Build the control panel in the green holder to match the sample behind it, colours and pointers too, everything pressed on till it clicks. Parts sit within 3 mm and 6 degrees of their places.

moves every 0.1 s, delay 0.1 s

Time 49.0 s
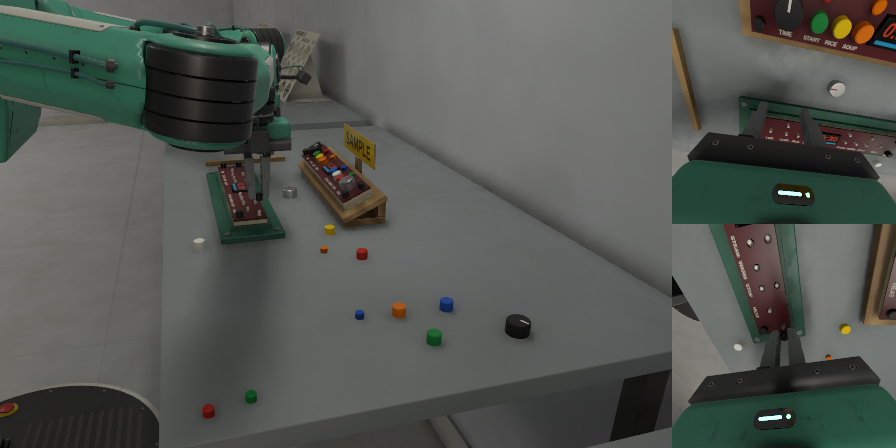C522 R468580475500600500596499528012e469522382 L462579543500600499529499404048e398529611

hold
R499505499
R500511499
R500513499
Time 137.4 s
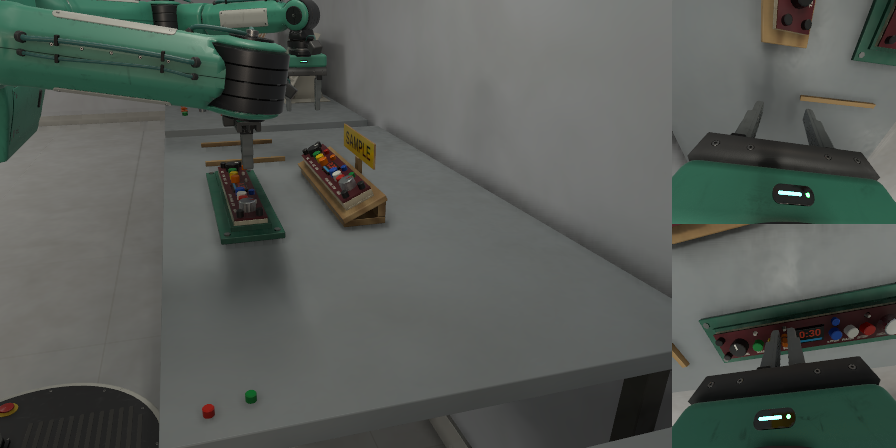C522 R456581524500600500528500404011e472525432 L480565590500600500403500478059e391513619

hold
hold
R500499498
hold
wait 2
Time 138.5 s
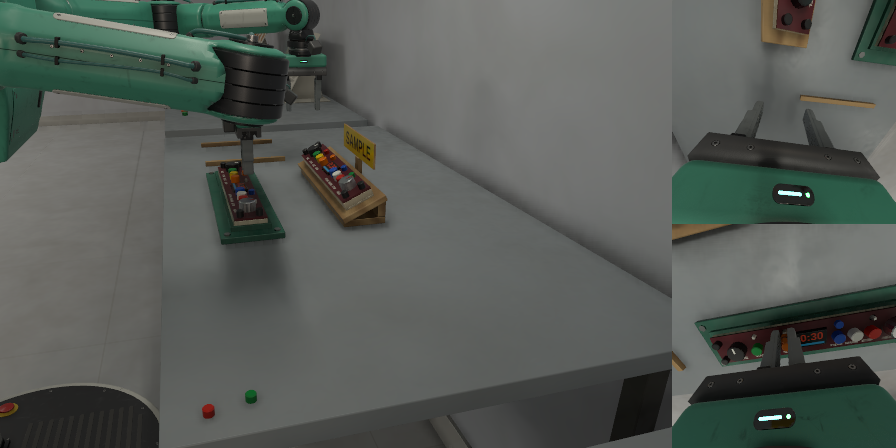C522 R456584524499600500528500404011e471527432 L480565591500600500403500478059e391513619

R499513499
R499509499
hold
hold
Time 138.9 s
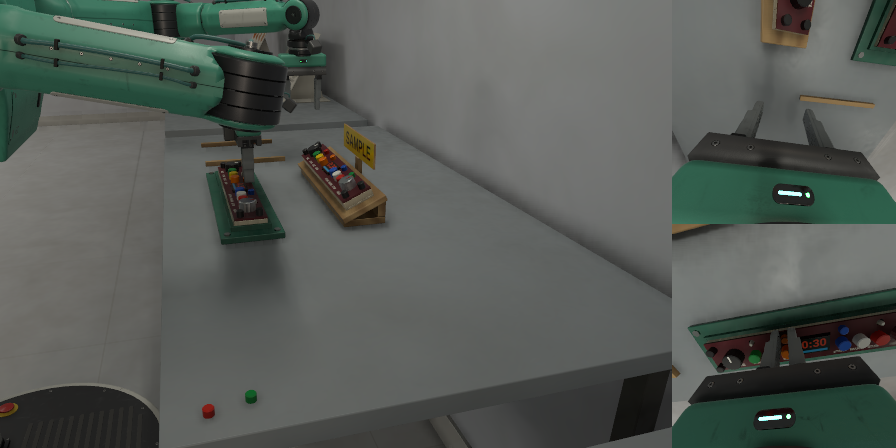C522 R456588524500600500528500404012e471528432 L480565590500600500403501478059e391513619

hold
R499502499
R499500499500500500515
R499499499500500500505
hold
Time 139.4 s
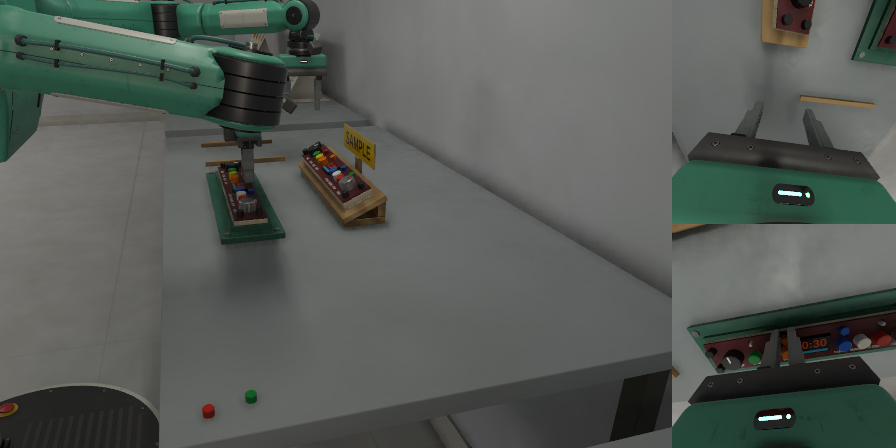C522 R456588524500600500528500404014e471528433 L480565591500600500403500478059e391514619

hold
R499496499
R500483499
R500471497
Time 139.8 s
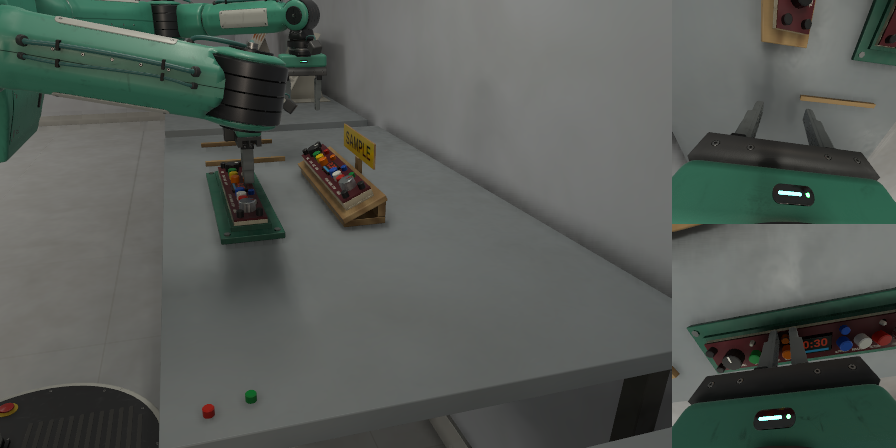C522 R456588524500600500528500404016e471528433 L480565591500600500403500478059e391513619

R501477486
R503491473500500500514
R506499459
R507500450
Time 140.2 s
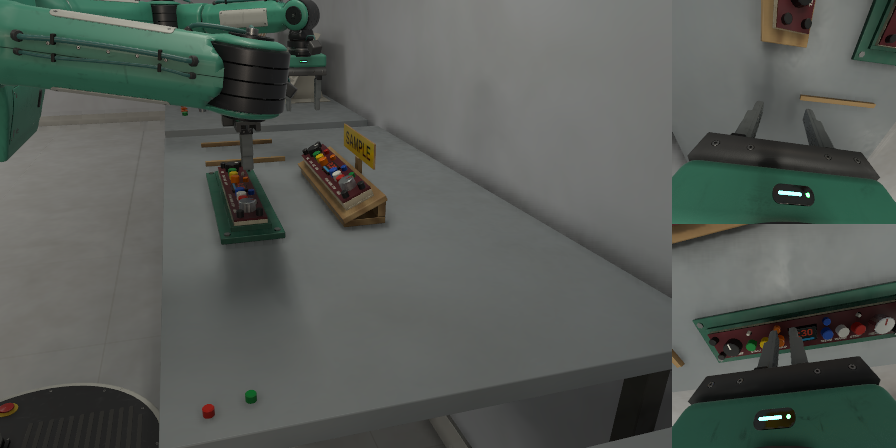C522 R456580519500600500528500404022e473524427 L480565591500600500403500478059e391513619

R508500444
R508500443
R508500443
R508499442e491493443
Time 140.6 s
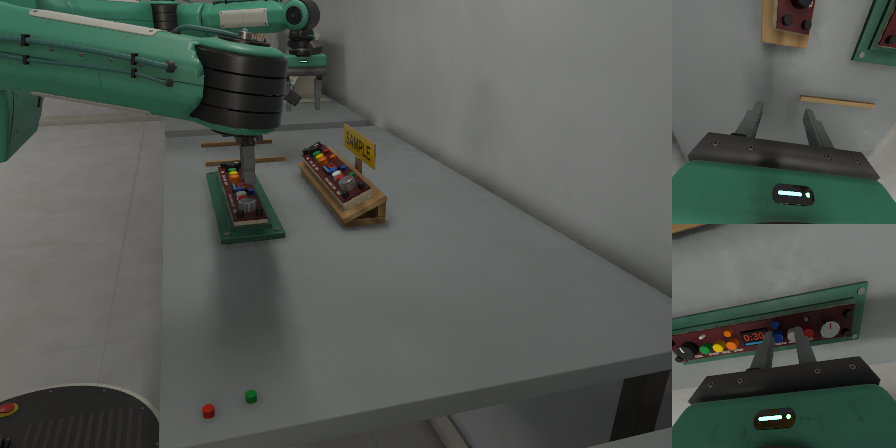C522 R460580497500600500528500404030e473524404 L480565590500600500403500478059e391513619

R508499443
R508499443
R507501443
R507500444
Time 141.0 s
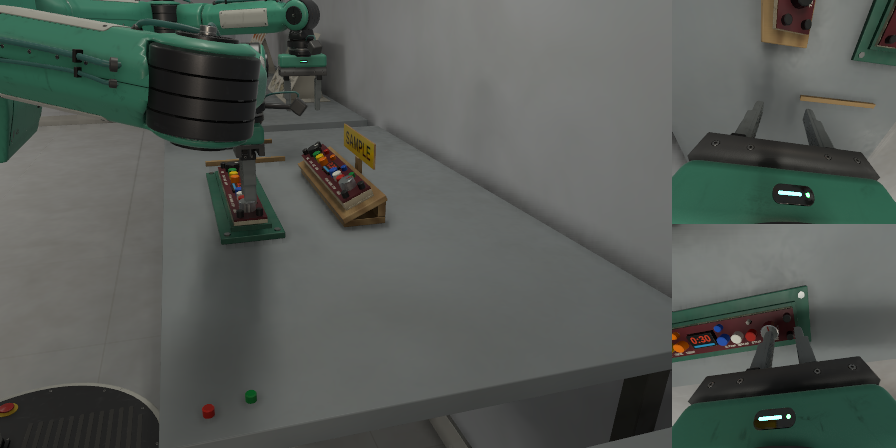C522 R464580473500600500528500404030e468522379 L480565590500600500403500478059e391514619

R508500444
R508500444
R508500444e467492453
R508499443e464490455
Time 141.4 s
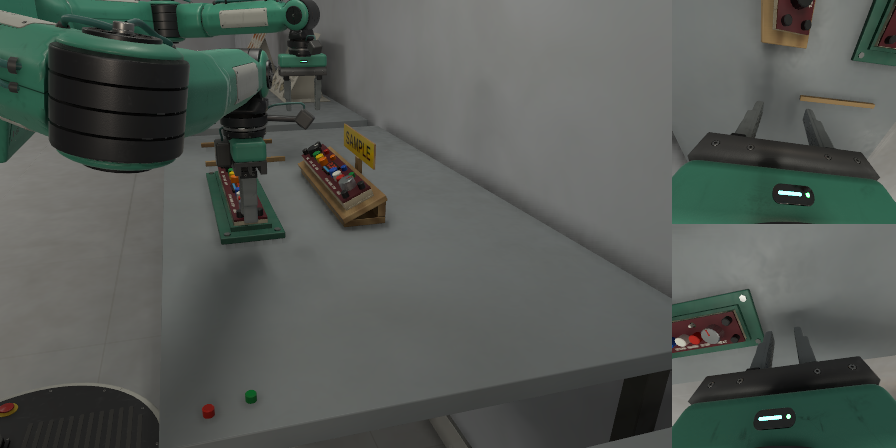C522 R468581449500600500528500404030e456520357 L480565590500600500403500478059e391514619

R508499444e463492460
R507500444e462492464
R508500444
R508499445
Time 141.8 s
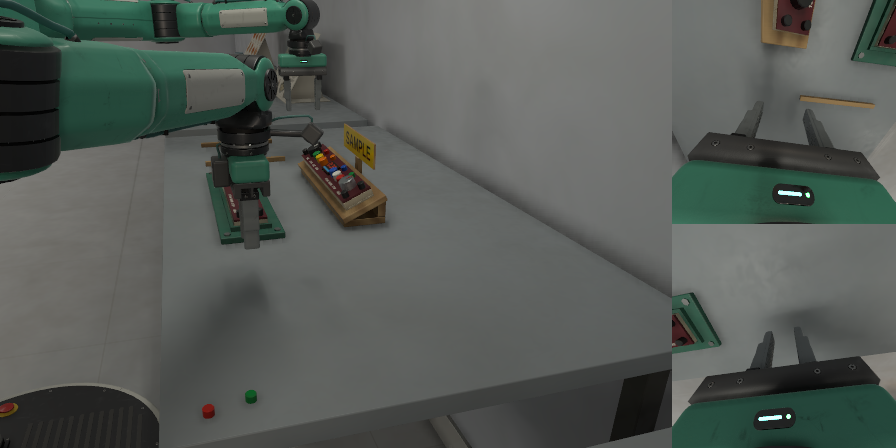C522 R472581425500600500528500404030e440516338 L480565590500600500403500478059e391513619

R508499445
R508500444499500499500
R507500444
R507499444
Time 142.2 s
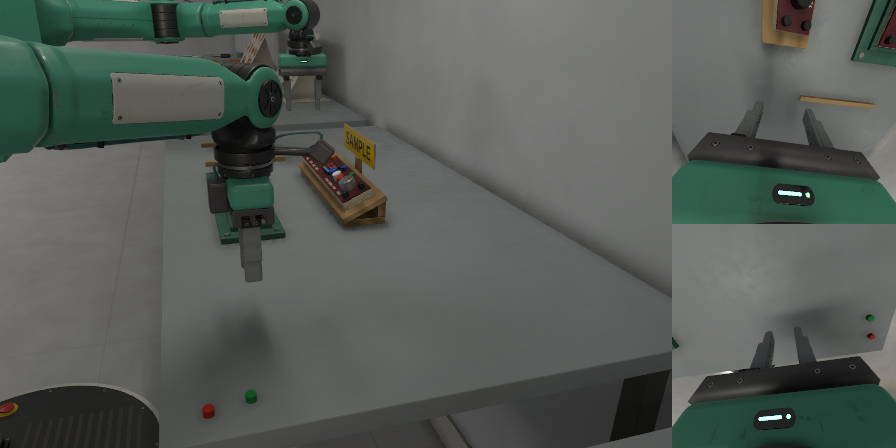C522 R476581401501600500528500404030e423513325 L480565590500600500403500478059e391514619

R508499445
R508502445
R507509449
R506516455
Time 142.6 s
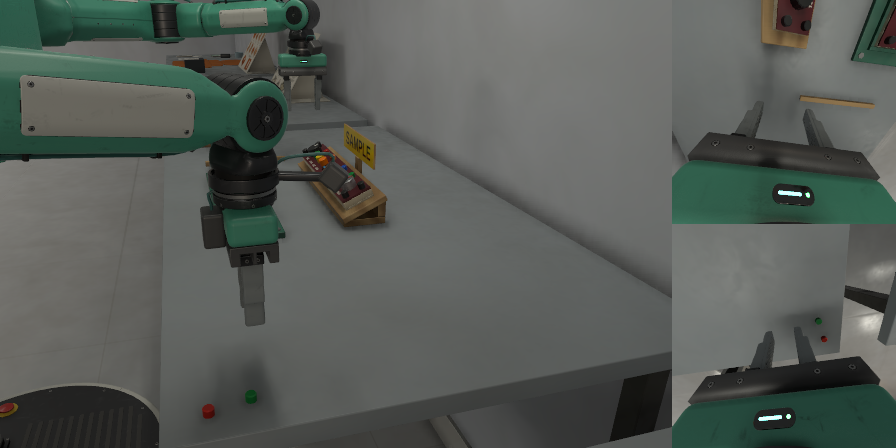C522 R480582377501600500528500404030e409510319 L480565590500600500403500478059e391514619

R503521470
R501521487
R500514496
hold
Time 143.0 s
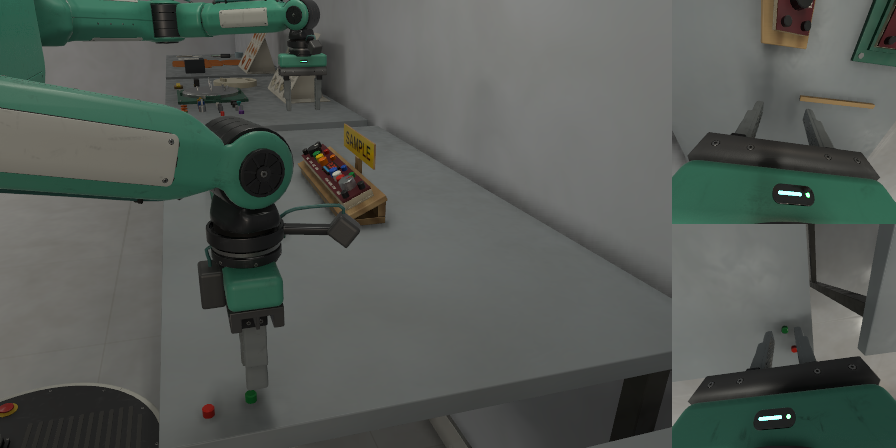C522 R482590364500600500528500404030e405509318 L480565590500600500403500478059e391514618

hold
hold
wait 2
R499498502
hold
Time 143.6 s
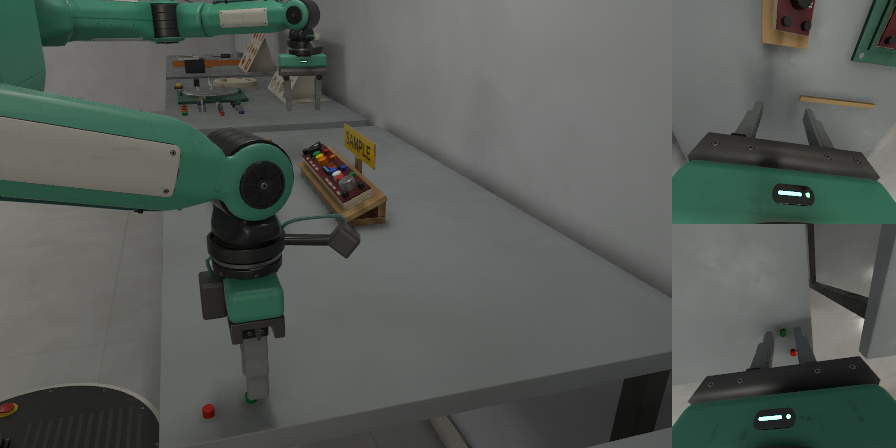C522 R483591363501600499528499404030e405509318 L480565590500600500403500478059e391514618

R499499502
hold
hold
hold
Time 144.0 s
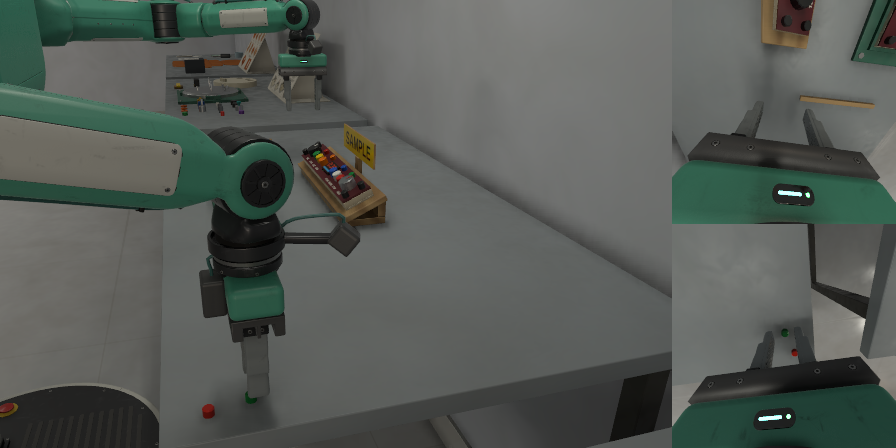C522 R483591364501600499528499404030e405509318 L480565590500600500403500478059e391514619

R499503500
R499508500500500500494
R499509500
R499507500
R499503500
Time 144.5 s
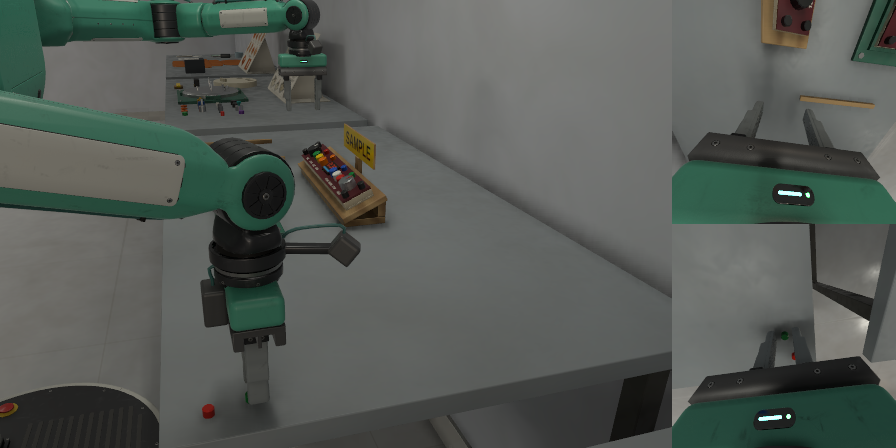C522 R483594364501600500528499404024e406510318 L480565590500600500403500478059e391514618

R499500500
R499499500500500500496
hold
hold
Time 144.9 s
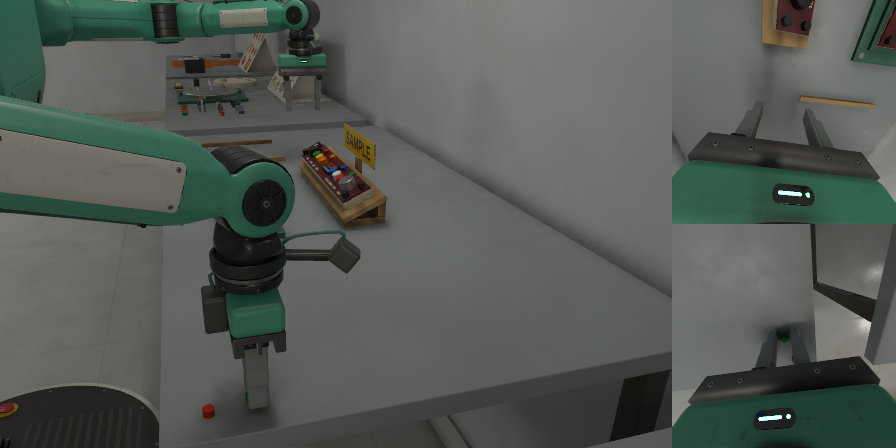C522 R483595364501600500528499404020e406510318 L480565590500600500403500478059e391514619

R499500501500500499480
hold
hold
R499499500
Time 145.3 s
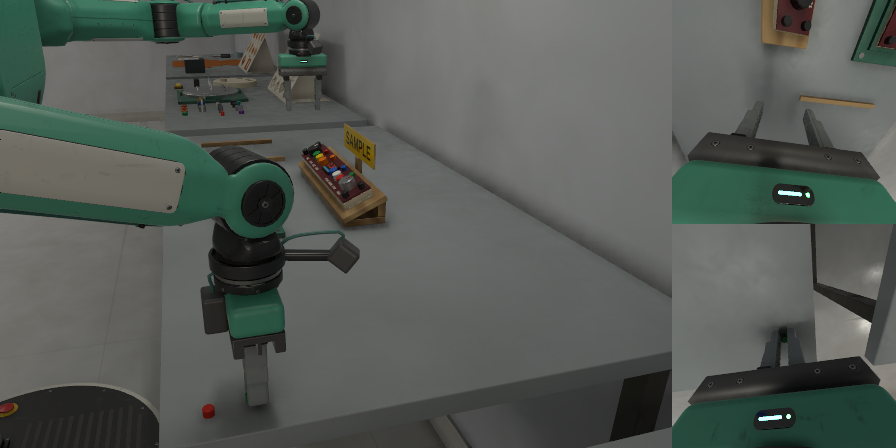C522 R483595364501600500528499404011e406510318 L480565590500600500403500478059e391514619

R499497500
R499488501
R499476504
R497467516
R496466529
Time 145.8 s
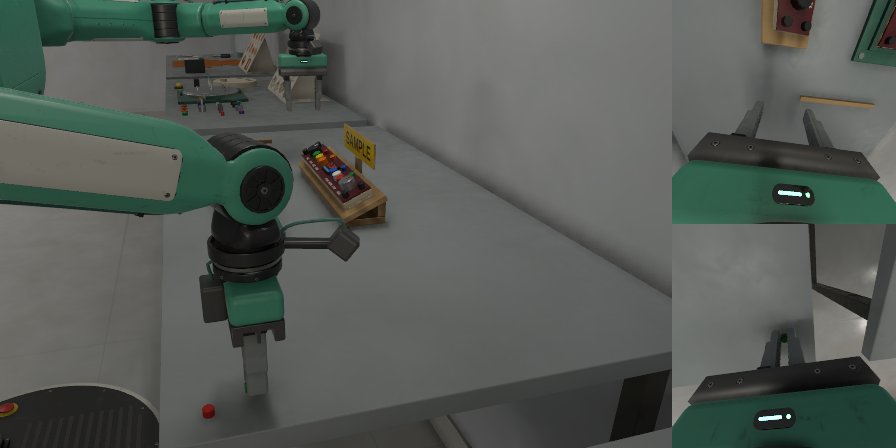C522 R483591364501600500528499404011e405509318 L480565590500600500403500478059e391514619

R494476542
R493488551
R492496555500500501500
R492499555e535506515 Le502501500
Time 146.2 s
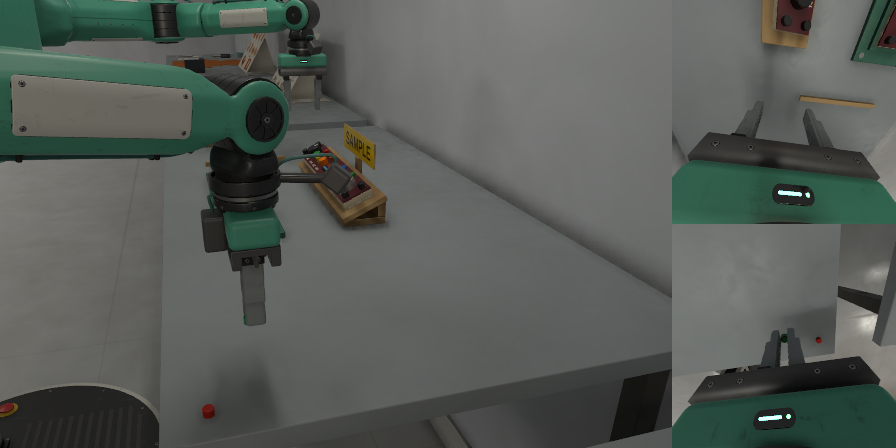C522 R480581381502600499528499404011e410510320 L480565590500600500403500478059e391514618

R493499554e537504517
R493498554
R491499554
R492499555
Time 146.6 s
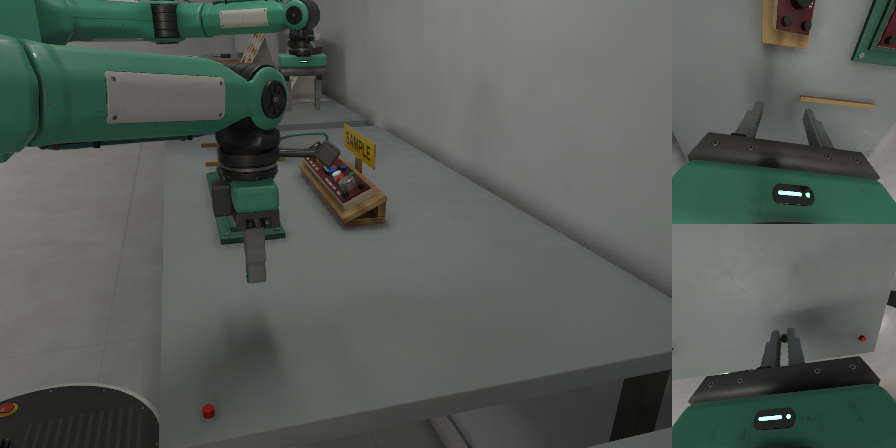C522 R477581404501600499528499404011e425513327 L480565590500600500403500478059e391514619

R493499555
R492499555e541505533
R492499554
R492499555
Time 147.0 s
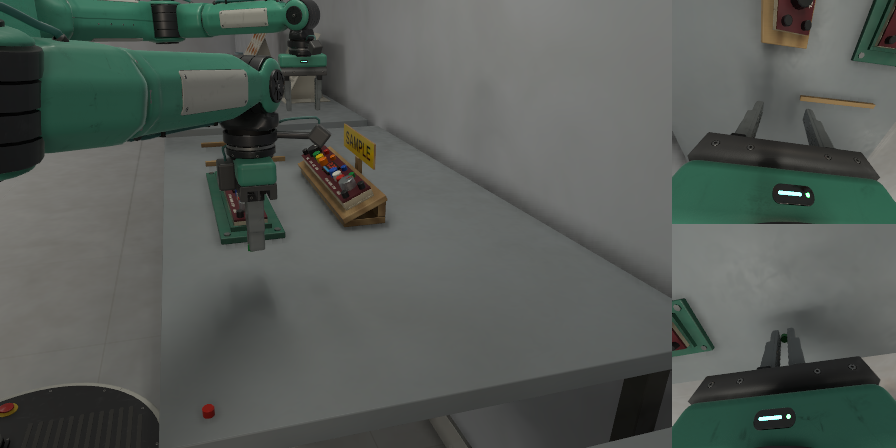C522 R474581427501600499528499404011e442516340 L480565590500600500403500478059e391514619

R492499555501500500500
R492499554
R493499553
R493499554e529505550
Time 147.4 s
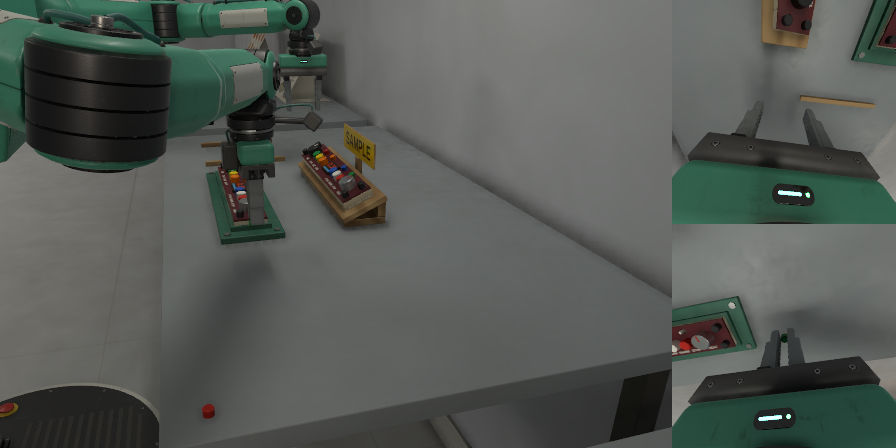C522 R471580450501600500528499404011e457520358 L480565590500600500403500478059e391514619

R492499553e526502553
R492499553
R492499553
R493499549
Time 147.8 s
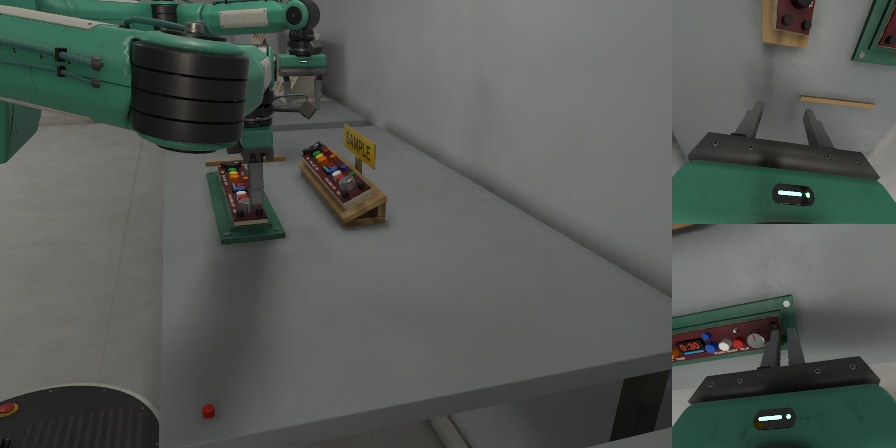C522 R468580473501600500528499404011e469521380 L480565590500600500403500478059e391514619

R494499539
R496499527
R498499513
hold
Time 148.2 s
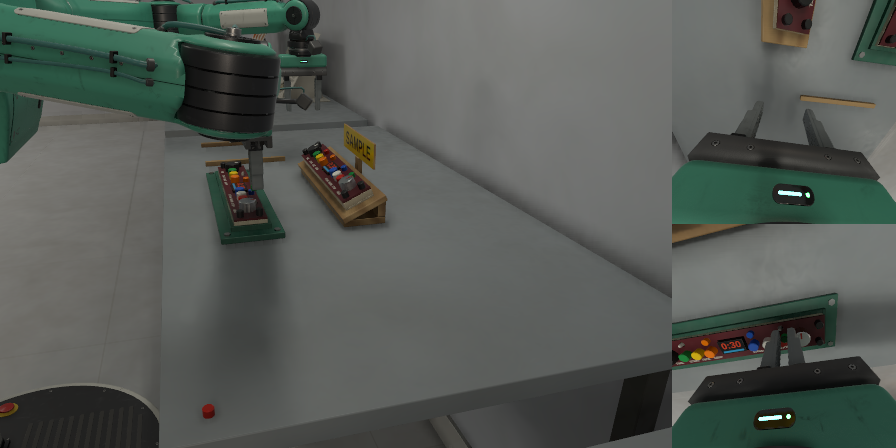C522 R465580490501600500528499404011e473523398 L480565591500600500403500478059e391514619

R499499499
hold
hold
hold
R499500498
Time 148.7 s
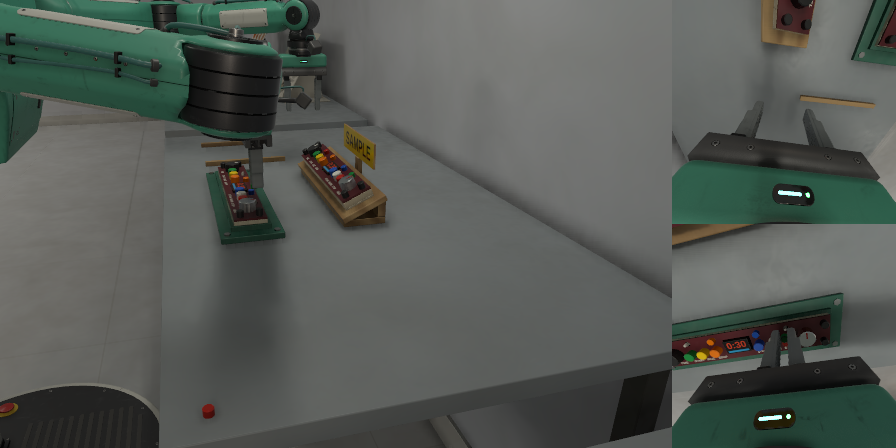C522 R465580492501600500528500404011e473523399 L480565591500600500403500478059e391514619

R499500497
hold
hold
hold
R500505500
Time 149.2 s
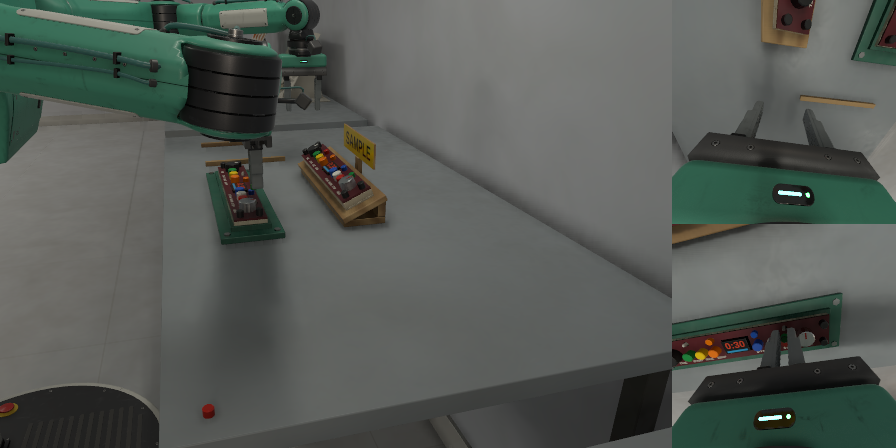C522 R465580491501600500528500404011e473523398 L480565590500600500403500478059e391514619

R500511500
R500514500
R500512499
R499512499
